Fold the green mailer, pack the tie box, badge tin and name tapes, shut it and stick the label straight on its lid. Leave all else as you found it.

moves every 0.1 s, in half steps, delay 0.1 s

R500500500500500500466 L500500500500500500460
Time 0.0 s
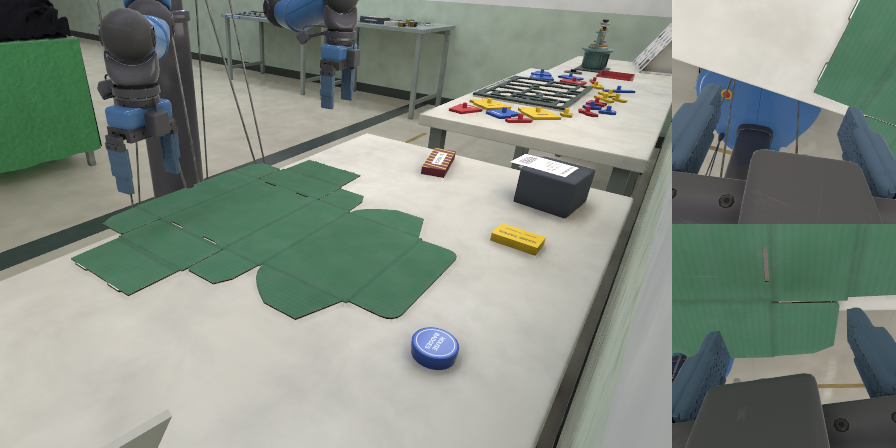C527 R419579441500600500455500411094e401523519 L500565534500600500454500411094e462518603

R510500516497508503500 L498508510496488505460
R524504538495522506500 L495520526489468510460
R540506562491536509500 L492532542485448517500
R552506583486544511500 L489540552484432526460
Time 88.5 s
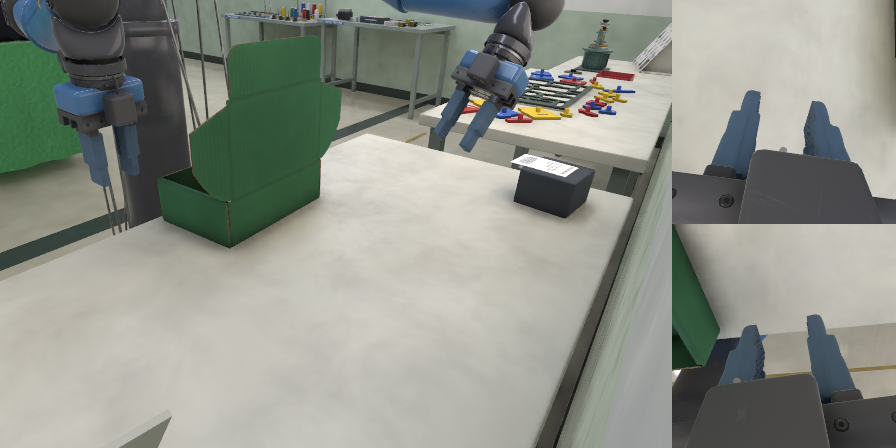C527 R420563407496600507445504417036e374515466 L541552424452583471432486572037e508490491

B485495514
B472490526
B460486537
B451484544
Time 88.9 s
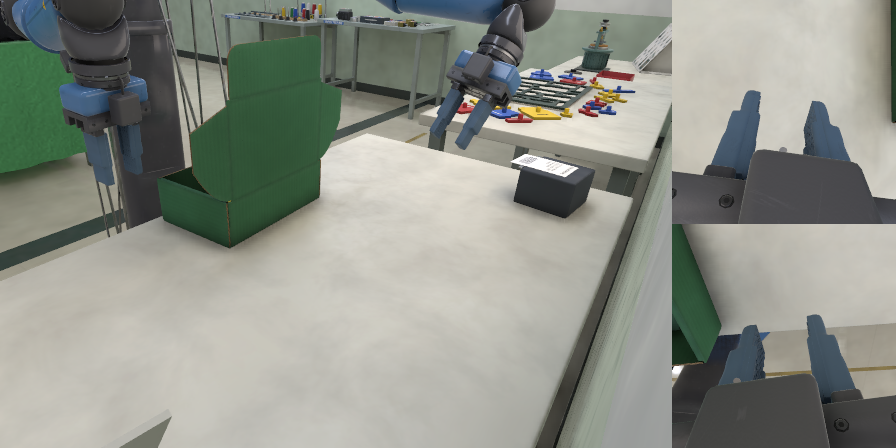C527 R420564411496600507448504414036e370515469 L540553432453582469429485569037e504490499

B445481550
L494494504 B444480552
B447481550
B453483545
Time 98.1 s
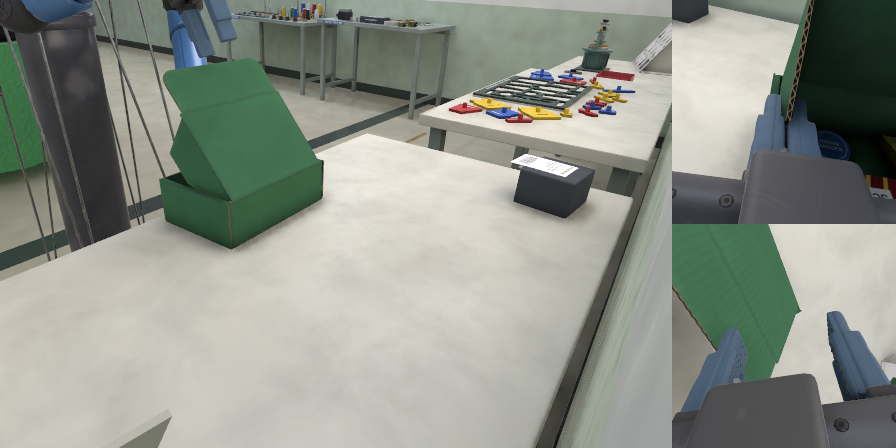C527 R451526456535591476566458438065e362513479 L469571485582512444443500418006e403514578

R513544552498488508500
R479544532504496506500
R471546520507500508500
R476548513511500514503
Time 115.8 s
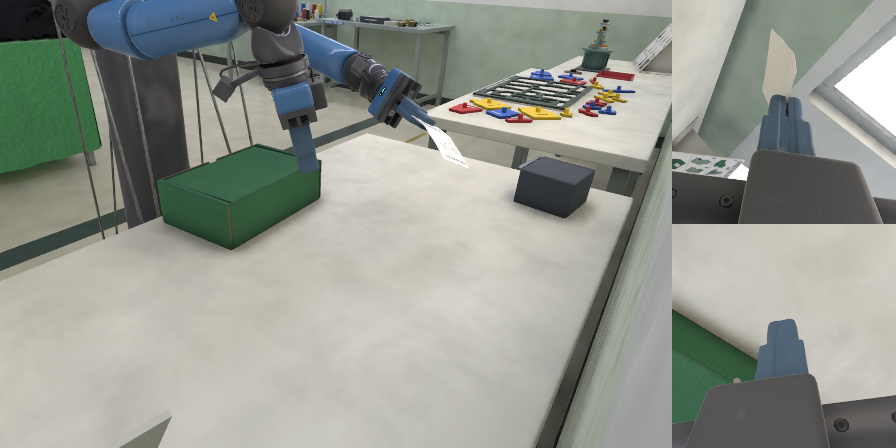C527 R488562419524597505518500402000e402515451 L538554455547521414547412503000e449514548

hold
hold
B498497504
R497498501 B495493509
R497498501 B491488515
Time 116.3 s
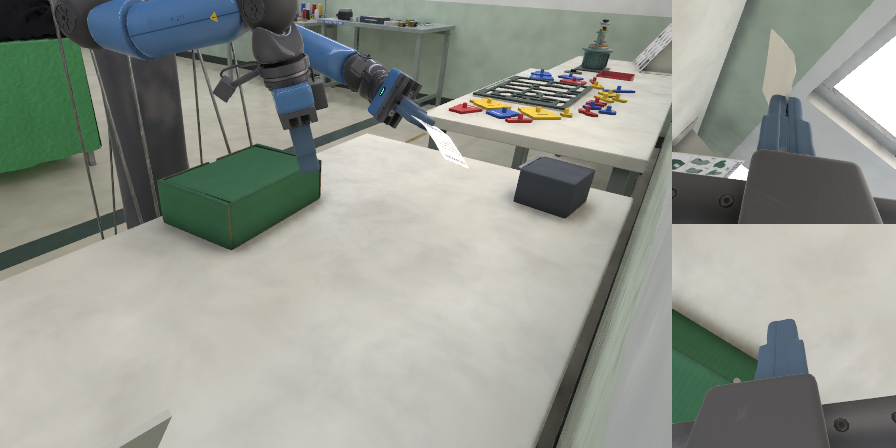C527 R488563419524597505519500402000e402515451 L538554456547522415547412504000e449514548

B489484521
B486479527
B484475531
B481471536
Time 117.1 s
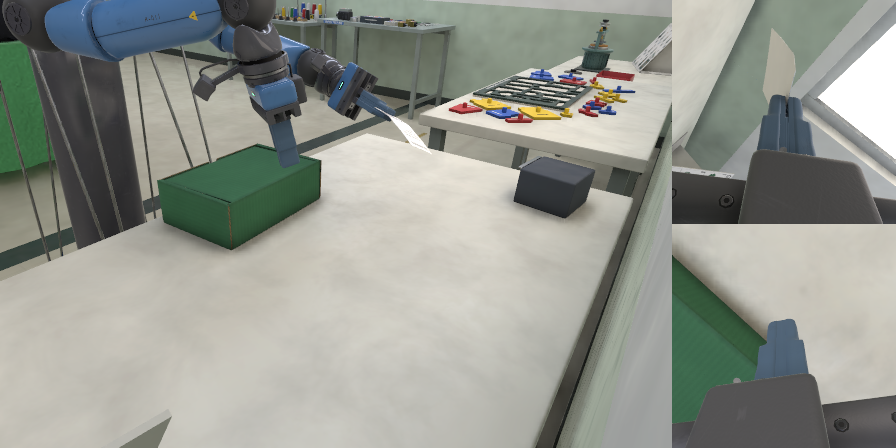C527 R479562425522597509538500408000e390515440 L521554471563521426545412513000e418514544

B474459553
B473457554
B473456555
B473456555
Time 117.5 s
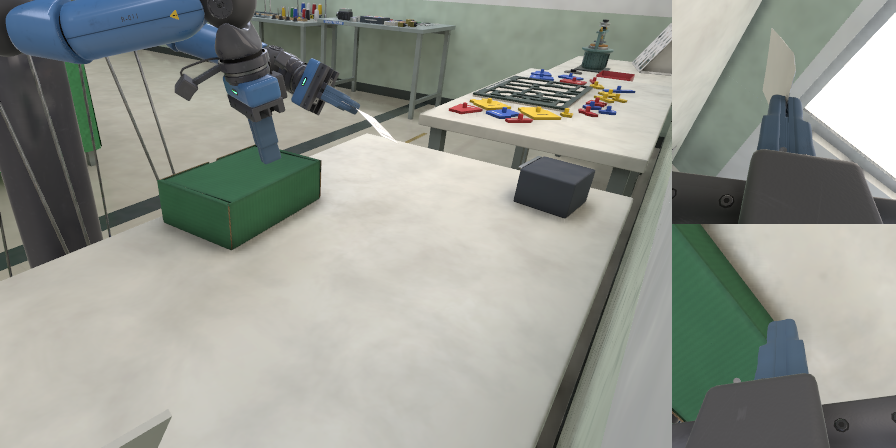C527 R471562428520597513553500415000e381515428 L505554481575521437542412520000e392514536

B473457555
B474458554
B475459552
B475461549
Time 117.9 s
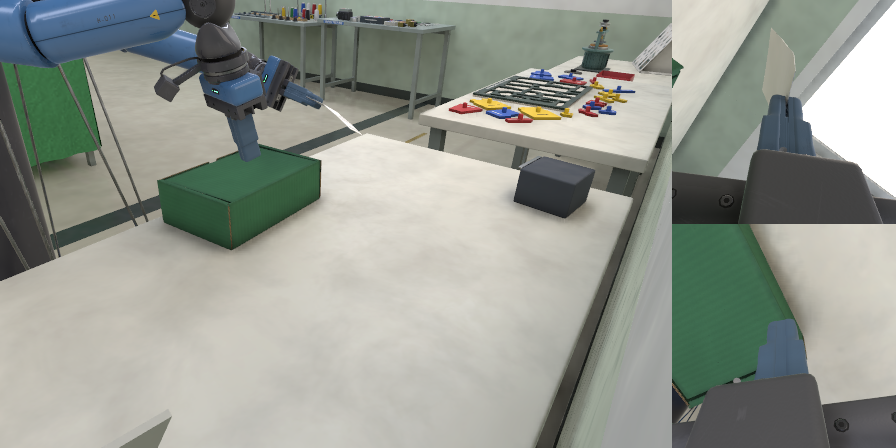C527 R463562430518597516567500426000e374515415 L488554488584521451538412527000e366514523

B476463546
B479467543
B481470539
B482473535
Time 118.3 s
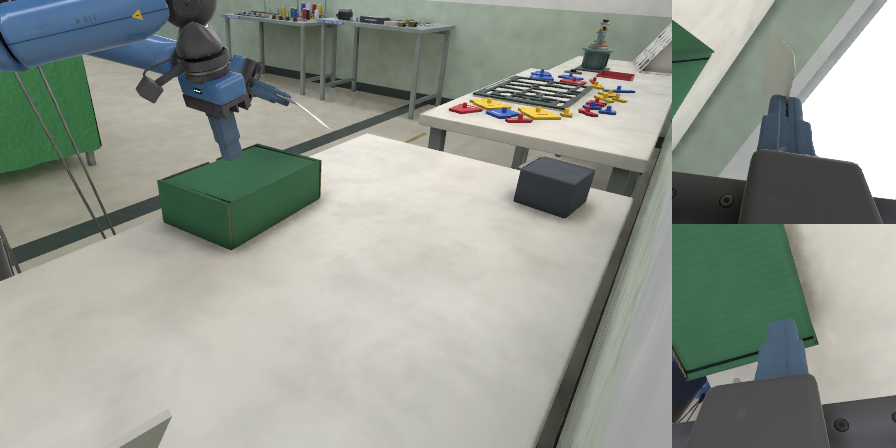C527 R456562431516597519577500436000e370515403 L472554491591521463534411532000e347514508

B485477530
B488481524
B490486518
B493490513
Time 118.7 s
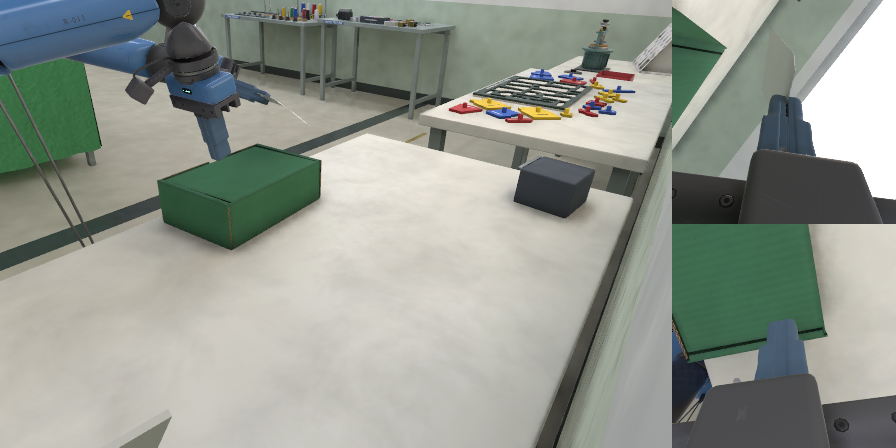C527 R452562431514597520582500442000e369515395 L463554492593521471531412535000e335514498

B496495508
hold
hold
hold
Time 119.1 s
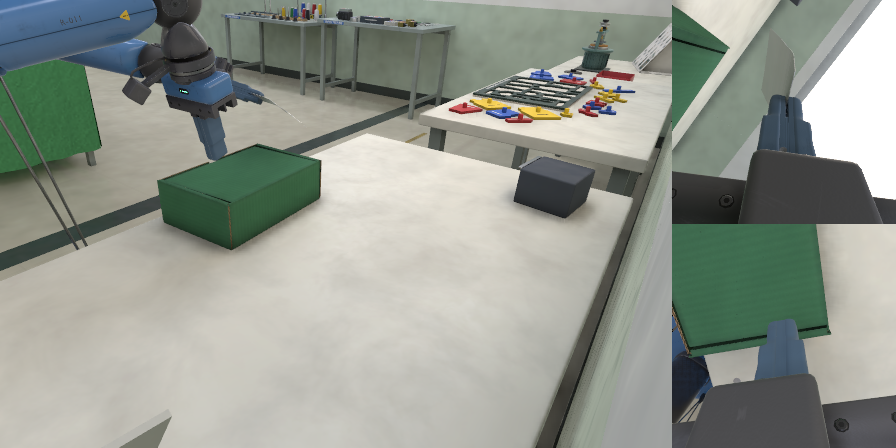C527 R451562431513597520583500444000e368515393 L461554493594521473530412535000e332514494

hold
hold
hold
R498504499477500516500 L488494459512512497500
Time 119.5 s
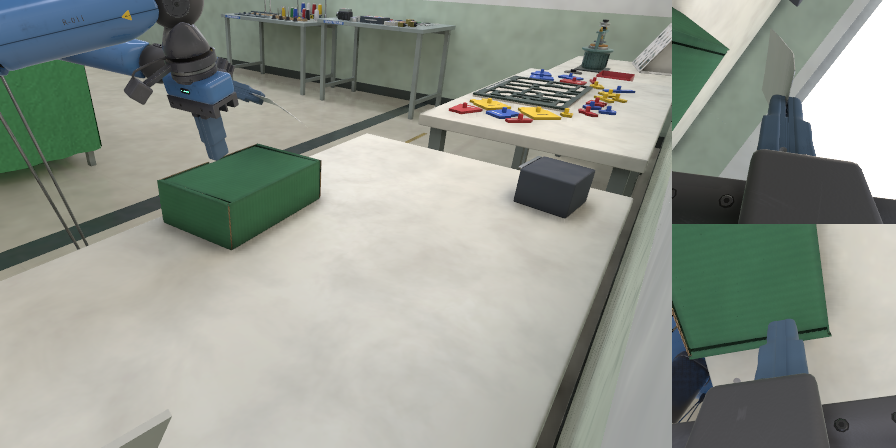C527 R451562431513597520583500444000e368515393 L461554493594521473530412535000e332514495

R498506499459498527500 L474490418526526496500
R501500503469498519500 L463492384539538496500
R501498503490500508500 L455500365547546493500
R498498499 L455512378543544493500
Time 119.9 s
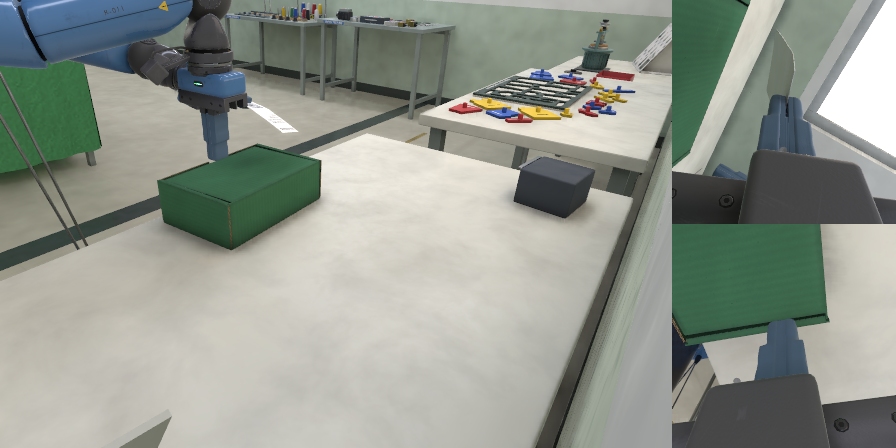C527 R451563431500600500583500445000e378513398 L455553473587527459533406507000e328513497

L462524405535534496500
L479542446520520496500
L492556483
L496558505
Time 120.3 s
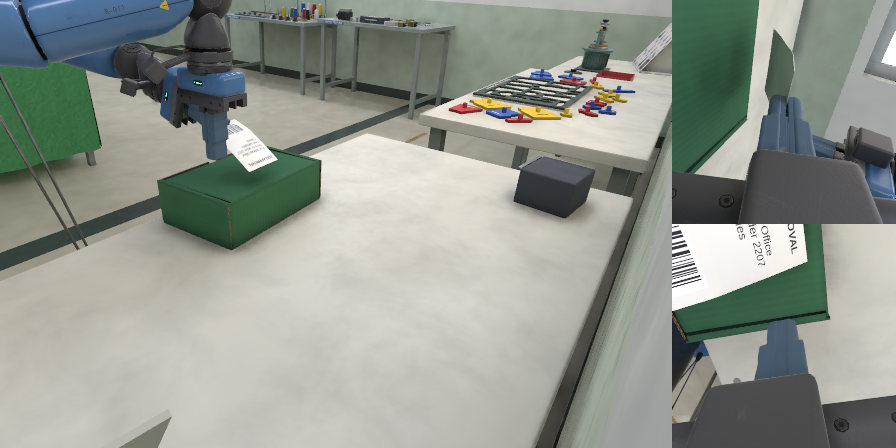C527 R450563431500600500583501445000e378513398 L448560456578534448528406481000e328513501

R505502504 L491552511
R515512520 L486550511
R525522536 L485550509502500501500
R531526543 L491538505
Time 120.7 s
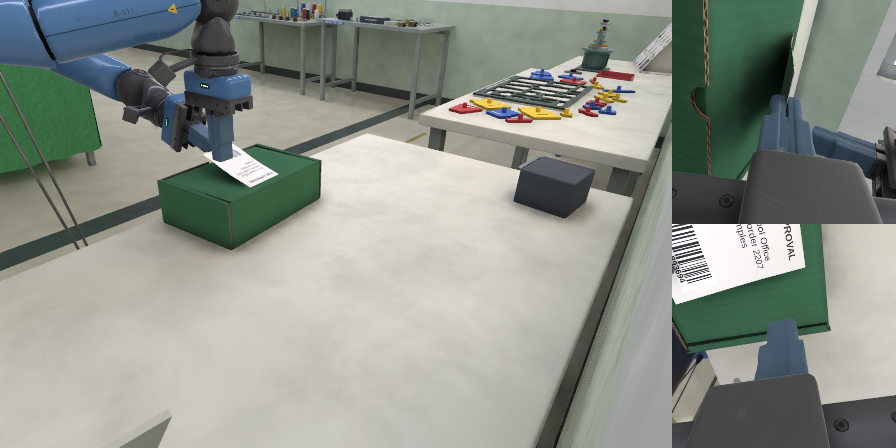C527 R453565434500600500583501445000e380513399 L446572458578534448528406481000e331513500

R531526543 L497520503
R521514527 L499508502
hold
hold
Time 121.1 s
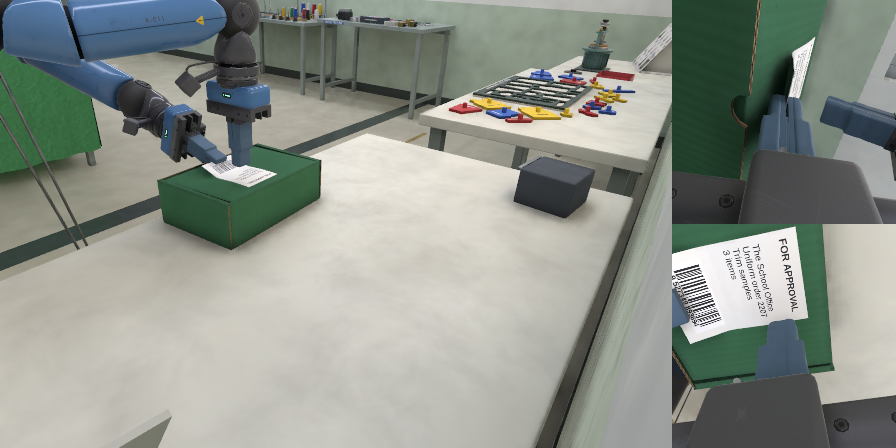C527 R458569441499600500583501445000e387510404 L445576459578534448528406481000e332514500

R496500498
hold
hold
R502500501
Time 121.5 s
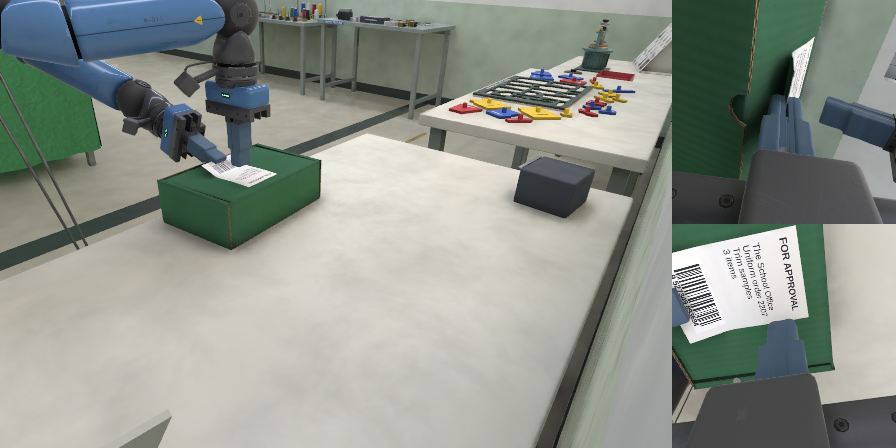C527 R458569441500600500583501445000e387510404 L445576459578534448528406481000e332514500

R502500501
hold
hold
R516526527
R528552548498500499500
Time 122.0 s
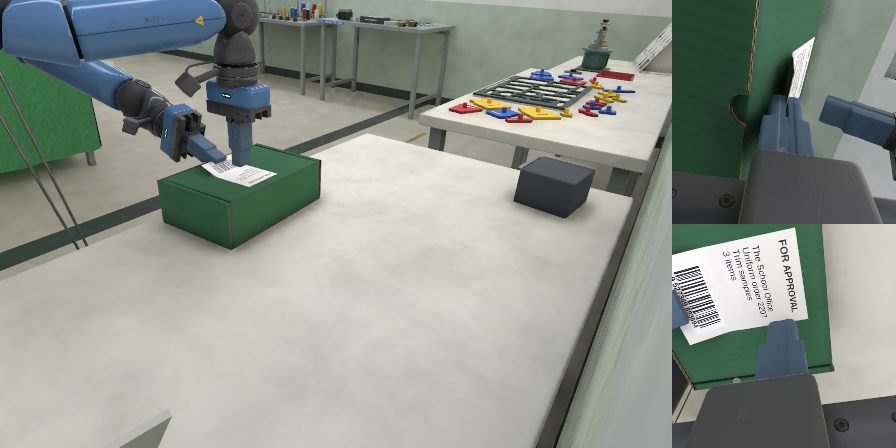C527 R458569441500600500583501445000e388510404 L445576459578534448528406481000e332514500

R521548536 L501500503
R507530514
R499514502
R496508498 L499498497500500500516
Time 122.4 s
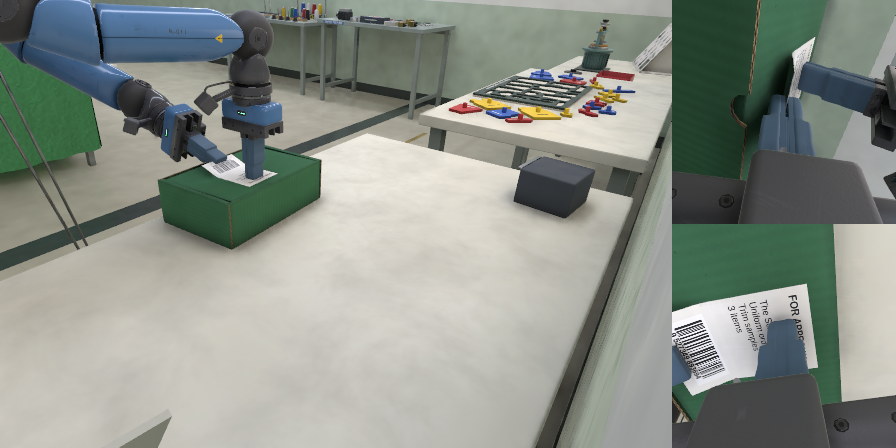C527 R462578448500600499583500445000e394507409 L445576459578534448529406481000e332514499

R496498500 L502492496
R489490504 L505488498
R468492521
R452500533 L501498503
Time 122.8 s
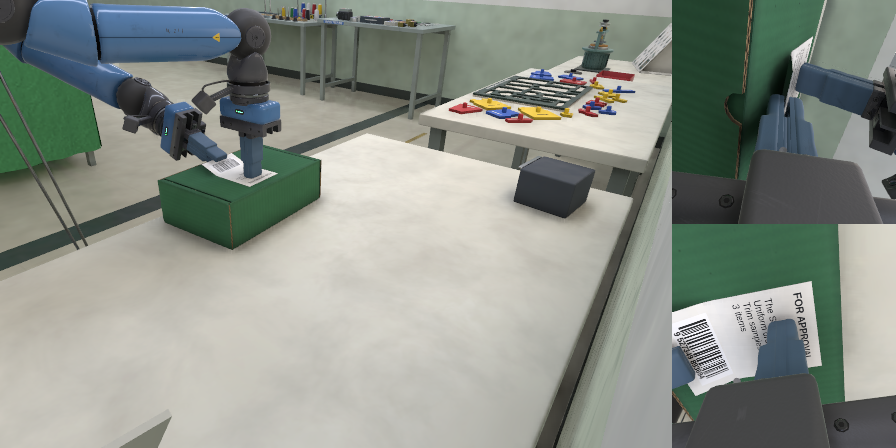C527 R461577449500600500583500445000e393508409 L446575459578535448529406481009e332514500

R462512524 L494498513
R487518509 L490498526
R497514501 L485496537
L484494543
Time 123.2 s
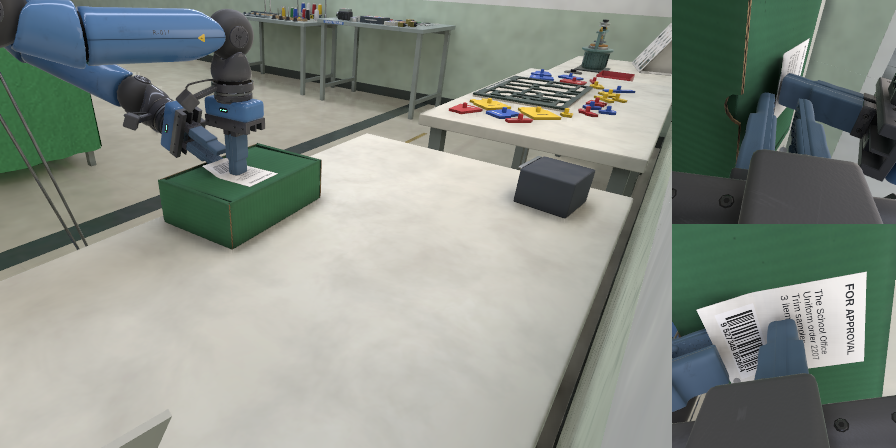C527 R454578453501600500583499445000e389509409 L445574462578534448528406481016e331513499

L485484546
R498510499 L486474544
R497500501 L490484526
R491490505 L498494508
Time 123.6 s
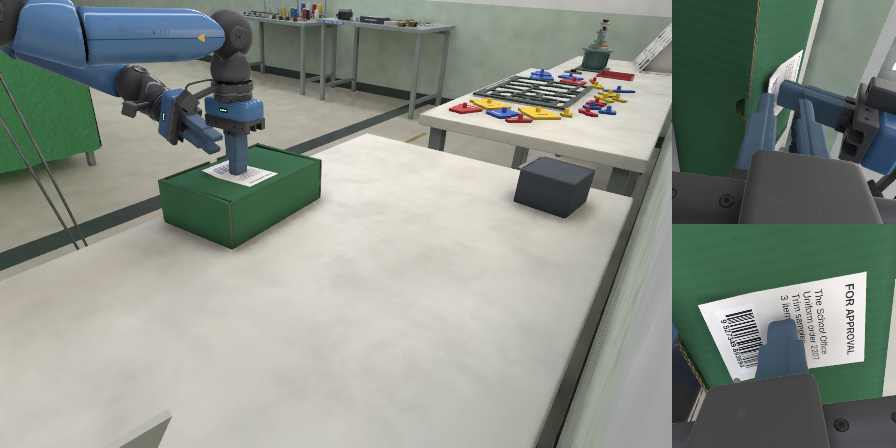C527 R454578453501600500583499445000e389509409 L441571471578534448529406481016e325512495

R471490520
R455500530
R466512522
R485518509
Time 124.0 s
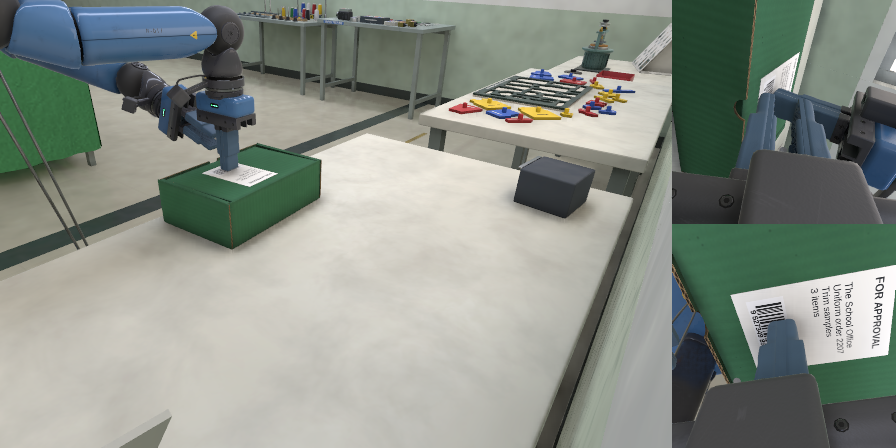C527 R448578457500600499583500445000e386510409 L441570472578534448529406481016e325512495

R497514501
hold
L504502502
hold
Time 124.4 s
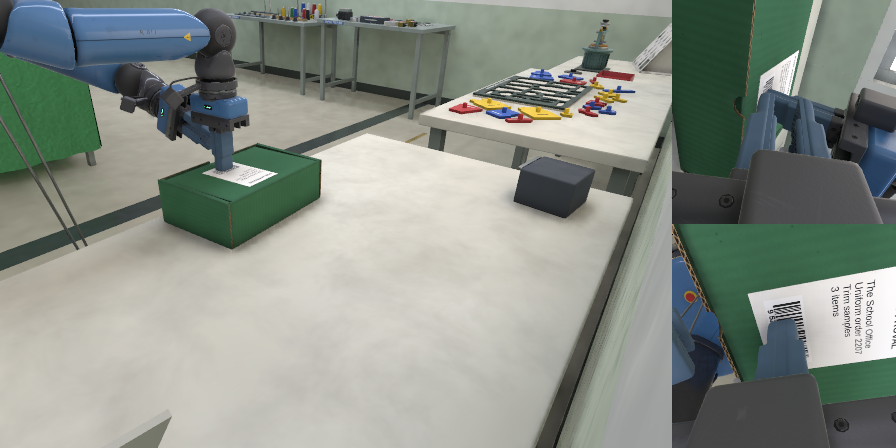C527 R447579458501600500583499444000e385510409 L440570472578534448528406481016e325512495

hold
hold
L502500501
L504500502
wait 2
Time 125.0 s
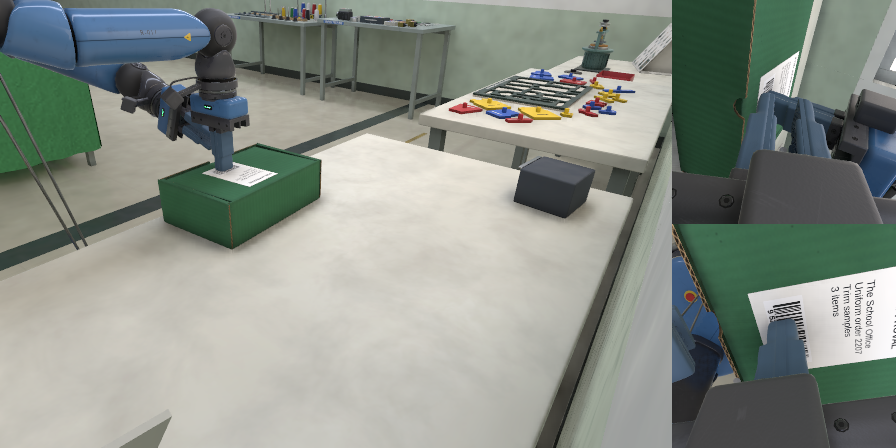C527 R447579458501600500583499444000e385510409 L441570472578534448528406481016e325512495

hold
R498490499502500501540 L508494510500500500524
R495464496 L513486519
R494442484 L518480524
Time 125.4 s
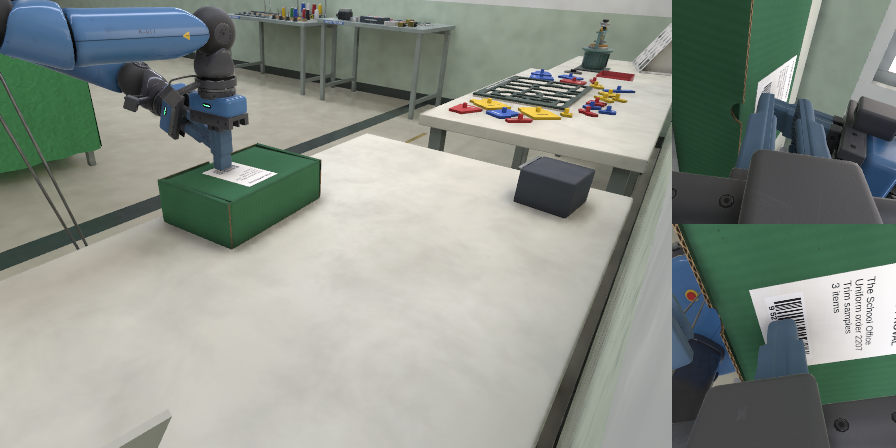C527 R446577458501600500583500444000e384511408 L442569474578534448529406481016e325512495

R489434471 L519476526
R483434461 L518474528
R482436459 L517476525
R484448464 L514482522
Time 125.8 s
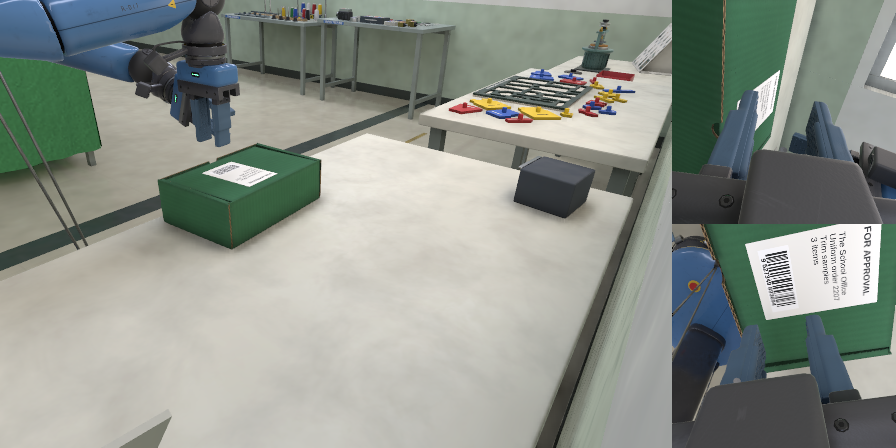C527 R444562451501600501583500444040e380512404 L446564480578534448528406481040e328513493

R490460473 L511486518
R496478485 L508492510
hold
L500500500
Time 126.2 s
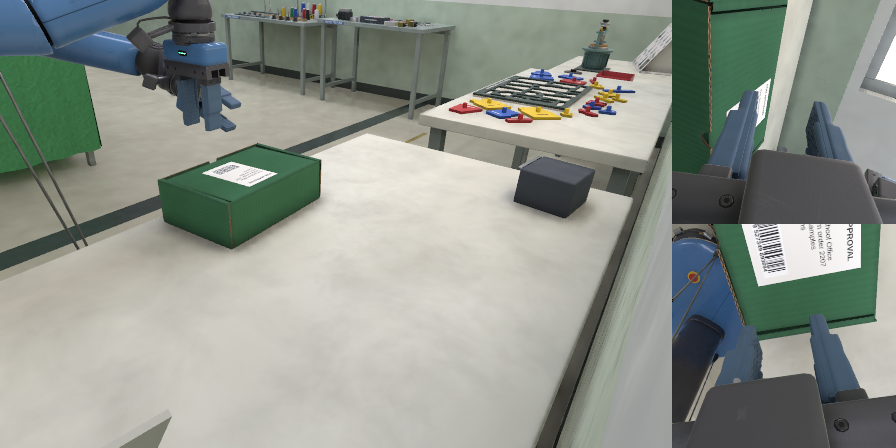C527 R442555447500600501583500444040e377513401 L448561483578534448528406481040e330513493

hold
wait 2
L499498497
hold
hold
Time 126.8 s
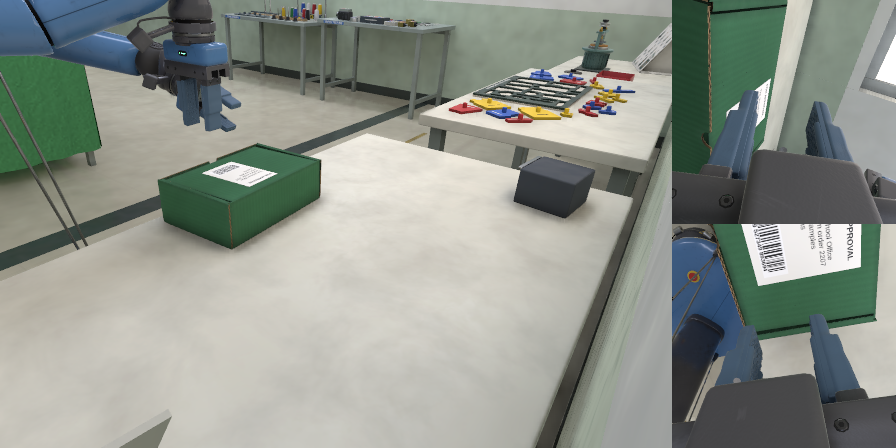C527 R442555447500600500583500444040e378513401 L448561483578534448528406481040e330513493

hold
hold
hold
hold
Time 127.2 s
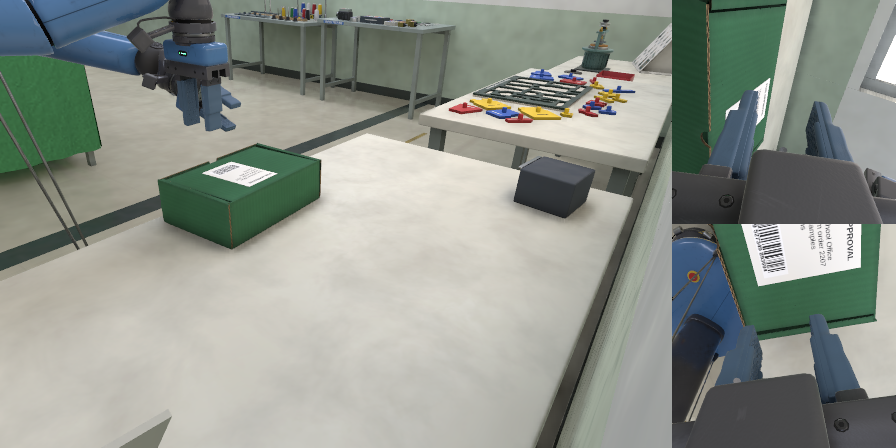C527 R442555447500600500583500444040e378513401 L448561483578534448528406481040e330513493

hold
hold
hold
hold
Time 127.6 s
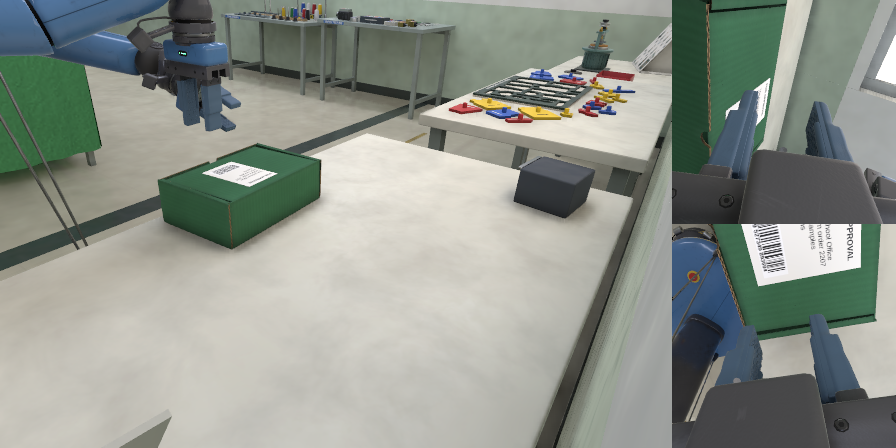C527 R442555447500600500583500444040e378513401 L448561483578534448528406481040e330513493

done
